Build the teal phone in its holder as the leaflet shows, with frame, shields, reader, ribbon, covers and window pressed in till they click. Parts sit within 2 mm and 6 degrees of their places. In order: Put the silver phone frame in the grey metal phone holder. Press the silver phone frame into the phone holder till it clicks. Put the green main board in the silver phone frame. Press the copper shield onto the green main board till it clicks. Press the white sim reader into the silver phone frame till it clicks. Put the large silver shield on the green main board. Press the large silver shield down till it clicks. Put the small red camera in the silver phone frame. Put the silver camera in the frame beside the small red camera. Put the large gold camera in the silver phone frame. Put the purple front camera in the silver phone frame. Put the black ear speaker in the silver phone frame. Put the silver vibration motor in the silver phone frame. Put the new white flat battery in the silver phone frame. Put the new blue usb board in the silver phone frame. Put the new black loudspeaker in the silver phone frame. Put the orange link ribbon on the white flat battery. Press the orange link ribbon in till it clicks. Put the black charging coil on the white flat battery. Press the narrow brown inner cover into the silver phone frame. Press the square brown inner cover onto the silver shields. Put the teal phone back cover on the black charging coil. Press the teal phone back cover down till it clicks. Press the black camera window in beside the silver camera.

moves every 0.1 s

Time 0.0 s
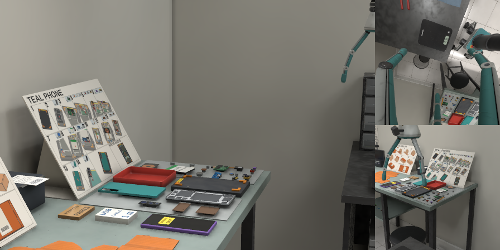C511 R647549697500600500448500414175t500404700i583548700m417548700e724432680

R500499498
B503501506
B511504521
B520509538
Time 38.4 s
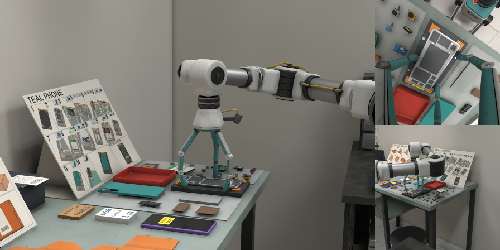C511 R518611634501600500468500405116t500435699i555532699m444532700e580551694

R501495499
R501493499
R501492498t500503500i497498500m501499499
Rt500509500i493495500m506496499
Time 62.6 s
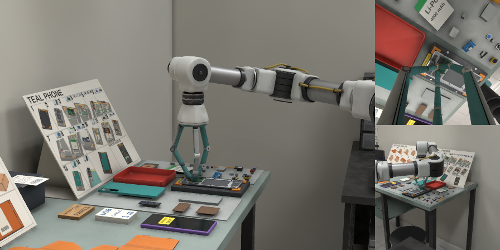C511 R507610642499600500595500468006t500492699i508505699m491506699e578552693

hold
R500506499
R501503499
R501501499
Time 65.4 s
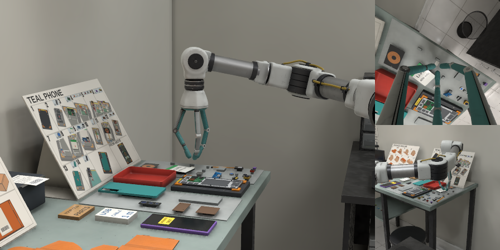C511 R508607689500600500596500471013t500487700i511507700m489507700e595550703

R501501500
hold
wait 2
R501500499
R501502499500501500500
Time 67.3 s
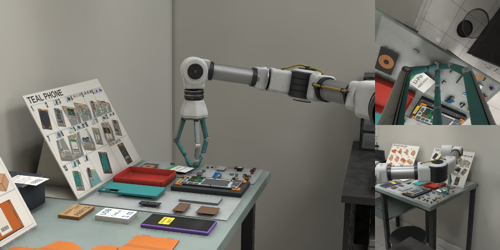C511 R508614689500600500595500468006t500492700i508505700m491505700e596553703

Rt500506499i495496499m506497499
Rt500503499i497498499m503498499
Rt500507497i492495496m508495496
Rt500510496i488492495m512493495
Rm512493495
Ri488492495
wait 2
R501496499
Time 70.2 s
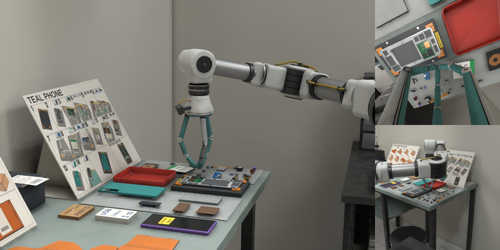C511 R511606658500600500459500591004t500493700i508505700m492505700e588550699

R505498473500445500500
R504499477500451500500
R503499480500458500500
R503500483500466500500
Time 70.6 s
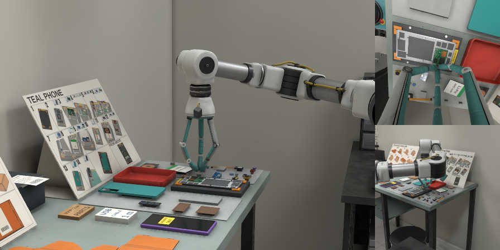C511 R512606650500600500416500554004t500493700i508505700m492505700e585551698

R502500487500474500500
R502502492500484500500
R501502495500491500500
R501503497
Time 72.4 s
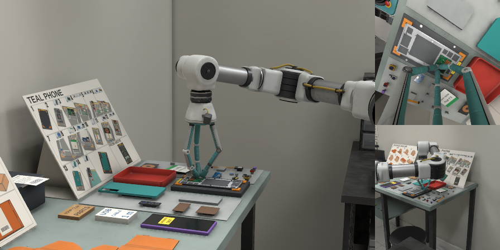C511 R512609647500600500405500532004t500493700i508505700m492505700e584553697

R501507499
R501509499
R501510499
R500511499
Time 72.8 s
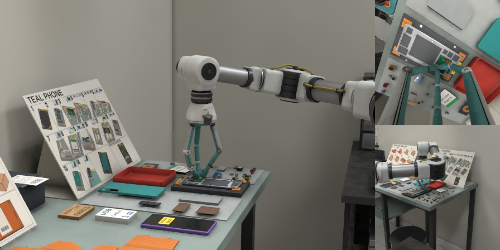C511 R512610647499600500405499532004t500493700i508505700m492505700e584553697

hold
hold
R500507499
R501503499
R501501499e500498500
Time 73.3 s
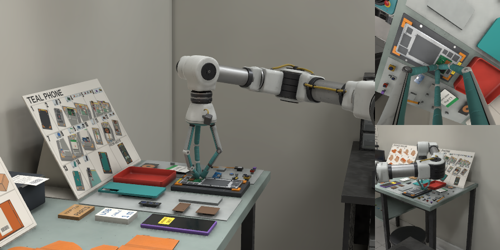C511 R512610647499600500405499532004t500493700i508505700m492505700e584553697

R501500499e502497501
R501499499t500506497i492494496m509495496
Rt500500499i498498498m503498498
Rt500496500i502500500m498501500
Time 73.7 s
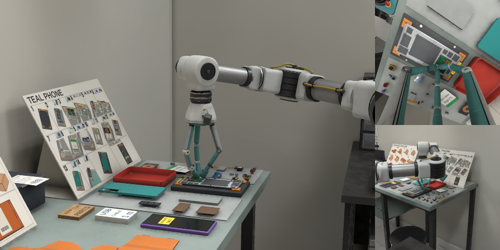C511 R512610647500600500405500532005t500492699i508505699m492505699e584552697

Rt500496500i503501500
Rt500495501m497502501
Rm498501500
R501496499t500496501
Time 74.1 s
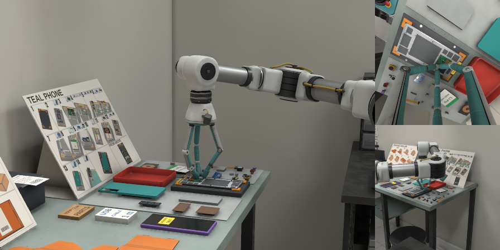C511 R512610647500600500405500532009t500490699i510505699m491505699e584552697

R501493500t500494501i502502500m497502500
R500490506t500490500i504503500m495503500
R500489515t500494500
R498491529t500499500
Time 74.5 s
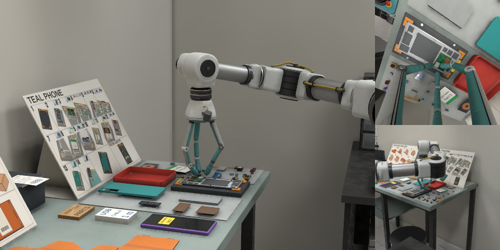C511 R512607649500600500405500532022t500481699i514508699m486508699e585551697

R497493542t500502500
R497496546t500502500
R497498544
R498500531
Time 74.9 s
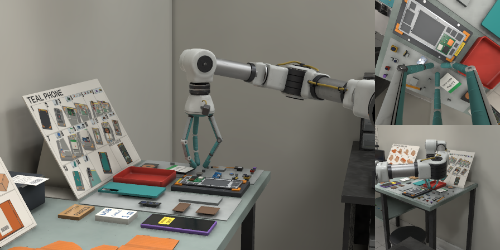C511 R512606663500600500405500532022t500483700i514508699m485508699e591551701

R499502518
R500502506
R501502501
hold
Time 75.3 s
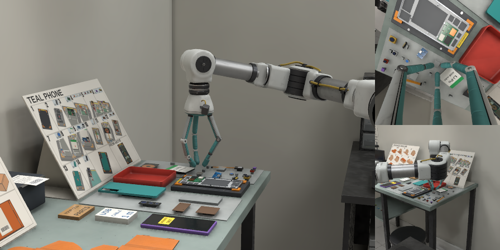C511 R511607668500600500405500532021t500483700i514508699m485508699e592551702

hold
hold
R500500499
R500501499
R501504499
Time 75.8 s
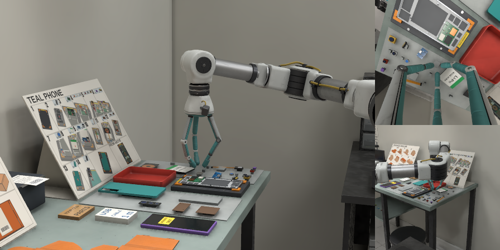C511 R511607668500600500405500532021t500483700i514508699m485508699e592551702

R501507499
R501509499
R501510499
R501508499
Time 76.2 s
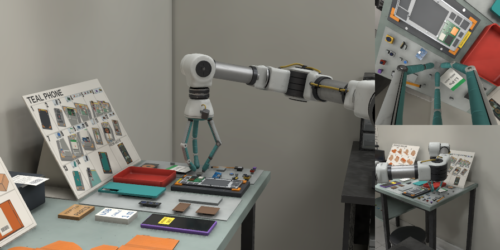C511 R511610668500600500405500532021t500483700i514508699m485508699e593553702

R501506499
hold
hold
R500500498
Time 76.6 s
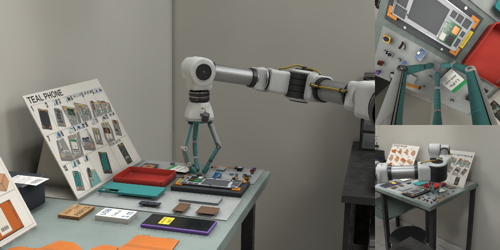C511 R512612668500600500405500532021t500483700i514508699m485508699e593553702

Rt500505500i496498500m504498500
hold
R501499499t500505500i496498500m504498500
Rt500500499i495497500m500501500
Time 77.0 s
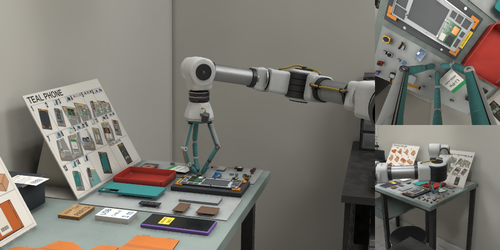C511 R511612668500600500405500532015t500487700i512507700m488507700e593553702

Rt500499500m499500500
Ri495497500
Ri495496499
Ri495496499
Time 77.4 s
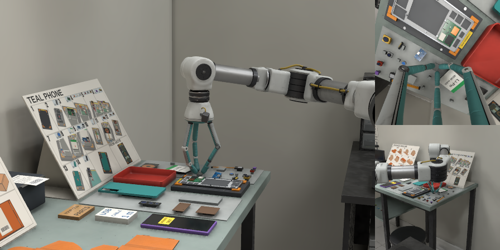C511 R511612668500600500405500532014t500485700i509506700m487507700e593553702

Rt500504499i496497498m505498499
Rt500508497i491494496m510495496
Rt500509497i489493495m511494496
hold
hold
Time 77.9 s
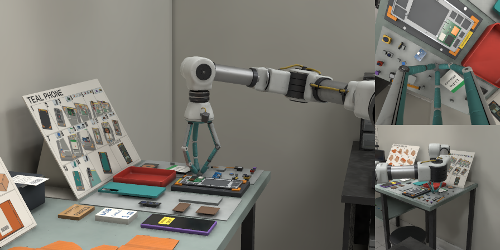C511 R511612668500600500405500532012t500487699i509506700m488507699e593553702

R501496499
R501491499
R500485495
R499480488
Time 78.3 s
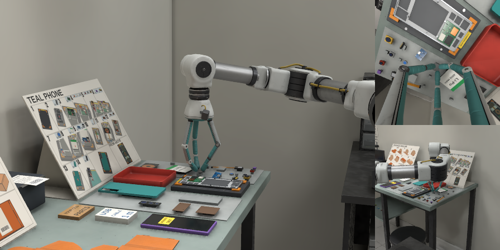C511 R511609667500600500405500532012t500487699i509505700m488507699e593553702

R497483473
R495488460
R494494452
R494498452
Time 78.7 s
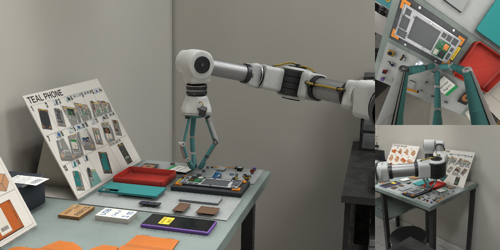C511 R509606655500600500405500532012t500487699i509505700m488507699e586551698

R496501464e482498487
R498502478
R499502490
R500502496
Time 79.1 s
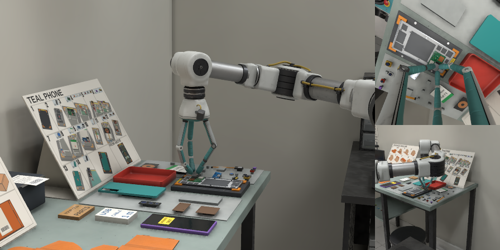C511 R508607648500600500405500532012t500487699i509505700m488507699e582550695

hold
hold
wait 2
R500499498
R500500498499499500500
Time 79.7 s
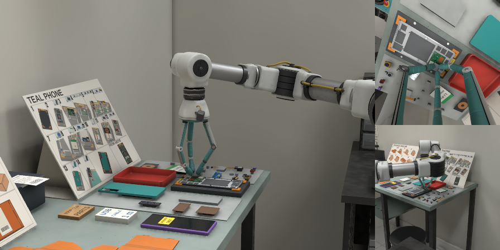C511 R507607648500600500405500532012t500487699i509505700m488507699e582551695

R500501498
R500503498
R501503498
R501503498
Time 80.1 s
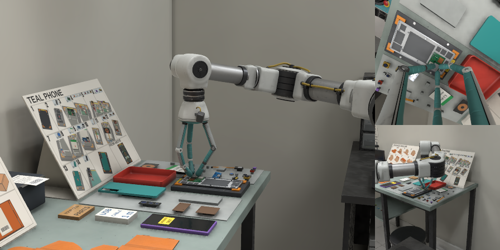C511 R507609648500600499405500531012t500487699i509505700m488507699e582551695

R501502498
R501502499
R500503499
R500505499
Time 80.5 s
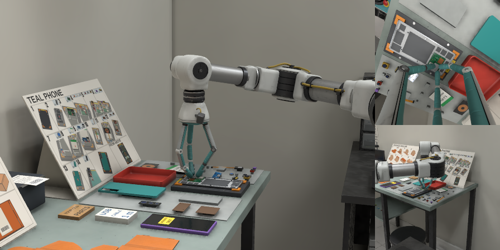C511 R507609648500600499405500531012t500487699i509505700m488507699e582552695

R500507499
R501509499
R501510499500500500500
R500511499
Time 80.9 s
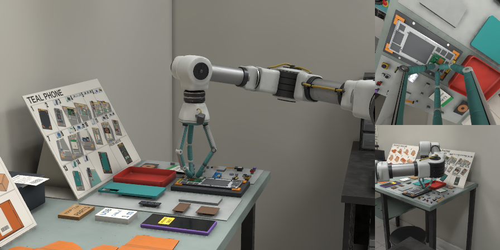C511 R507610648499600499405499531012t500487699i508506699m488507699e582552695

hold
R500511500
hold
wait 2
R501512499
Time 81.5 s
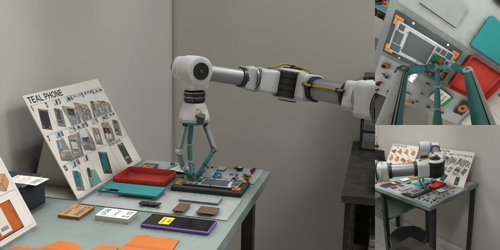C511 R507610648499600499405499531012t500487699i508505699m488506699e582552695

R501514499
R501515499
hold
hold
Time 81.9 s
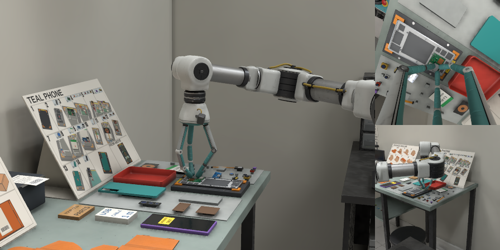C511 R507610648499600499405499531012t500487699i508506698m488506699e582552695

R500515500
hold
hold
R501509499
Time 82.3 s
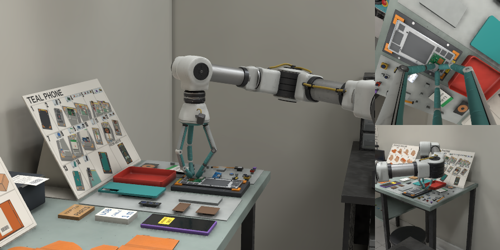C511 R507610648499600498405499531012t500487699i508505698m488506699e582552695

R501503499
R501500499
R501498499
Rt500506499i493496498m507496498
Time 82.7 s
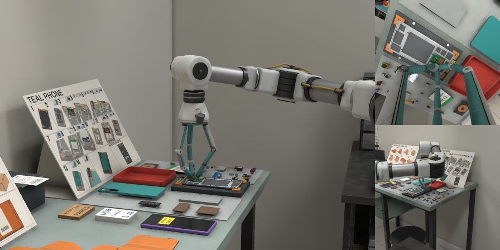C511 R507609648500600499405500531011t500487699i508505699m489506699e582552695

Rt500501500i500499500m502499500
R501497499t500498500i505502500m498501500
R501496499t500497500i506503500
R501495499m497502500
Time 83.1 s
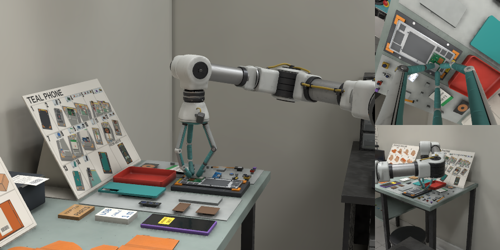C511 R507609648500600499405500531016t500485699i512507699m488507699e582552695

R502494499m498501500
R502494499501500500500i500500501m499500500
R503494499
R503494499i499500500
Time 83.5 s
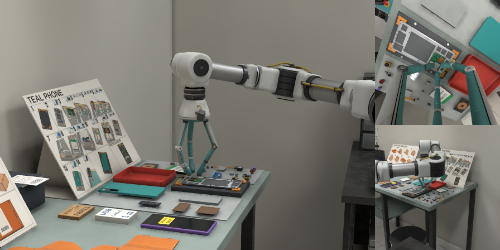C511 R508607648499600499405500531020t500484699i514508700m486508699e582551695

R503495499501500499500
hold
hold
hold
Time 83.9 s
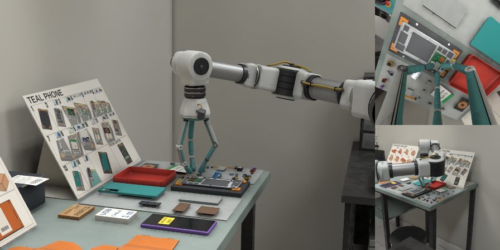C511 R508606648500600500405500531019t500484699i513508699m486508699e582550695

Rt500502500i498499500m502499500
R501500499t500504500i496497500m504498500
R501501499t500504500
R501503499t500504500i496498500m504498500
R501503499t500504500i496498500m504498500
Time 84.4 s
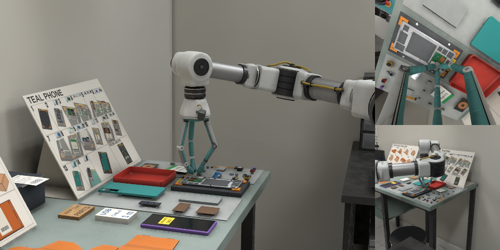C511 R508607648500600500405500531009t500489699i509505699m490505699e582551695

R501504499t500504500i496498500
Rt500504500i496498500m504498500
R501502499t500504500i496498500m504498500
R501502499t500504500i496498500
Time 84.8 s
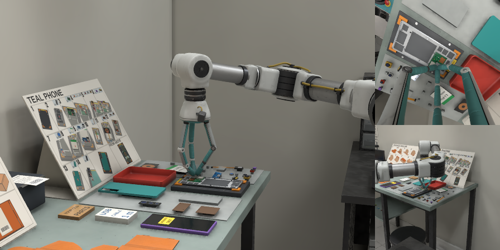C511 R508608648500600500405500531000t500493699i505503700m494503700e582551695

Rt500504500m504498500
R501502499t500504498i494496497m506497497
R501502499t500505498i493495497m507496497
R501504499t500505498
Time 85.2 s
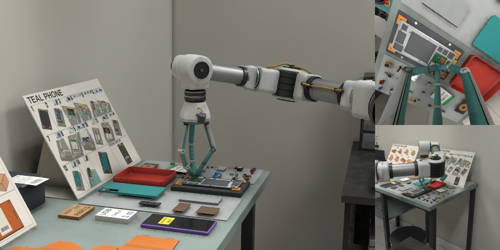C511 R508609648500600500405500531000t500494699i504503700m495503699e582552695

R501506499
R501508499
R500510499
R500511499t500509497i489493496m511494496
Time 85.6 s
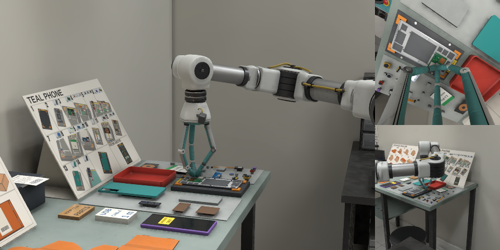C511 R508609648500600500405500531000t500494699i504503699m495503699e582552695

R500512499i488493496m512494496
hold
Rt500509497m512494496
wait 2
R501513499
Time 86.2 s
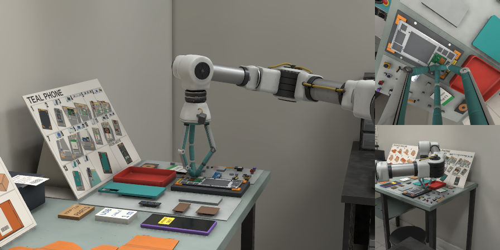C511 R508609648499600500405499531000t500495699i504503699m494502699e582552695

R501514499
R501515499
R501517499
hold
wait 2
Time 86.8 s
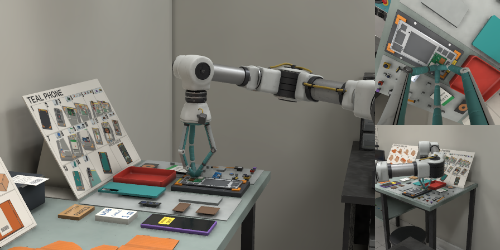C511 R508609648499600500405499531000t500495699i504503699m495502699e582552695

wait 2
R501511500
R501506500
R501503500
R501500499
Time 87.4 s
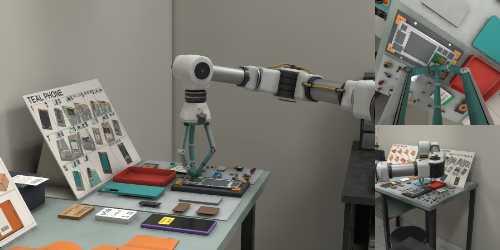C511 R508609648500600500405500531000t500495699i504503699m495502699e582552695

R501499499
hold
R501500499500499500500
R500500499500498500500i488493495
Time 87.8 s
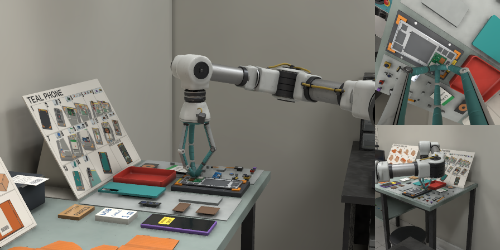C511 R508609648500600500405500531000t500495699i504502700m495502699e582552695

R499500499500497500500
R498500499500496500500
hold
hold
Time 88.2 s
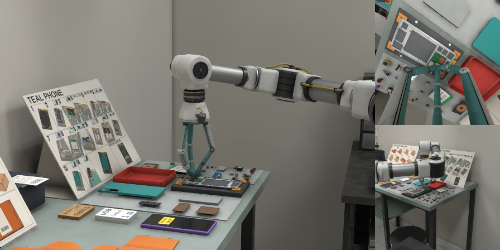C511 R508609648500600500404500528000t500495699i504502700m495502700e581552695

Rt500505499i494496498m506497498
hold
Ri494497498
Rt500507497i491495496m509496496
Rt500510496i488493495m512494495
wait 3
R501502499
R501504499
R501506499
R501509499t500505498i493495497m507496497
